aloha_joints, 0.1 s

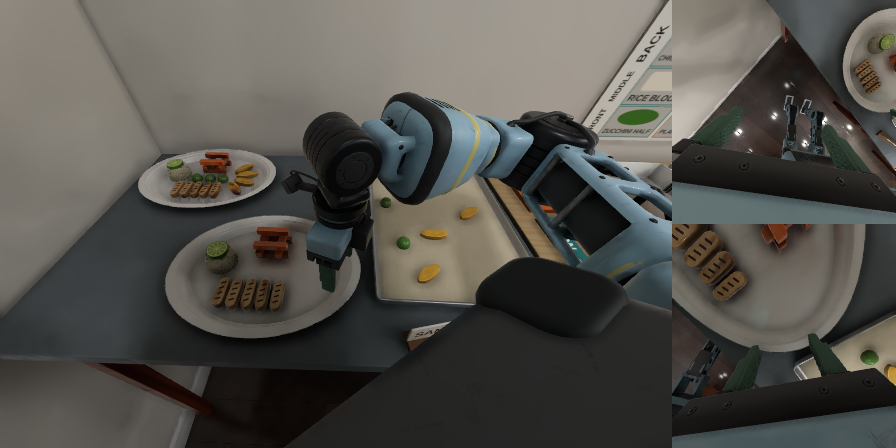R joints 112 46 -77 127 92 -99 45, 396 -178 71, 1 1 -100, 57 -82 0, 66. L joints 150 53 -80 112 125 -115 68, 374 255 310, -1 0 -100, 0 -100 0, 110. Torso joints 398. Base. Head -32 45. Camera 186 -43 424, 60 -37 -71, -53 -85 0
[2.625, 0.925, -1.393, 1.946, 2.181, -1.999, 1.194, 1.00, 1.947, 0.811, -1.350, 2.221, 1.599, -1.721, 0.792, 0.60, 0.398, 0.000, 0.000, 0.000, -0.557, 0.792]

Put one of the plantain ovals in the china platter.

[2.621, 0.926, -1.394, 1.949, 2.179, -1.996, 1.194, 1.00, 1.947, 0.989, -1.352, 2.315, 1.620, -1.706, 0.859, 0.60, 0.399, 0.000, 0.000, 0.000, -0.555, 0.793]
